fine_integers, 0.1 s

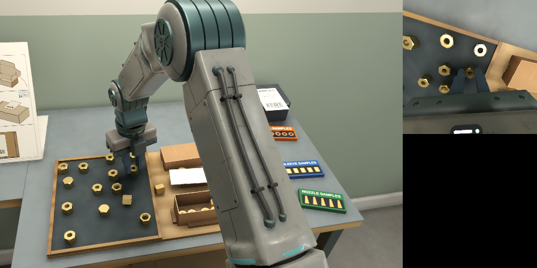R 616 119 839, 0 0 -100, 34 -94 0, 21. Base. Camera -36 171 1509, 72 -25 -65, -25 -96 9
61551,11905,83934,30907,5457,71,2125,0,0,0

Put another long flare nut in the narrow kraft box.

61263,11636,85792,30917,5388,67,1241,10,0,-3
